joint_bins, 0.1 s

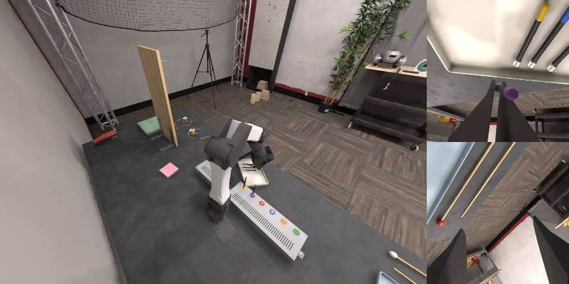R joints -9 -27 125 35 81 30, 363 -298 176, 74 4 -67, 37 81 46, 75. L joints -18 1 120 41 65 -51, 372 356 53, 40 -32 -86, 61 79 -1, 8. Camera -112 70 656, 44 63 -64, 82 -57 0

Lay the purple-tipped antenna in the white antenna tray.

128 128 128 128 128 128 255 128 129 130 125 127 128 0
